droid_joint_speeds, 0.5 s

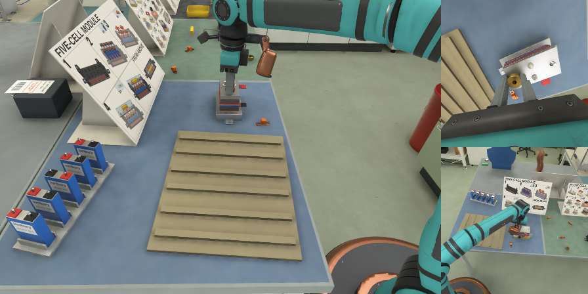R joints 49 7 92 0 81 148, 505 -505 99, 0 -1 -100, -28 -96 0, 25. Base. Camera 645 271 541, -11 -75 -65, -99 13 2

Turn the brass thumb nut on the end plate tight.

[0.00, 0.00, 0.00, 0.00, 0.00, 0.14, 0.84, 0.000, 0.000, 0.000]
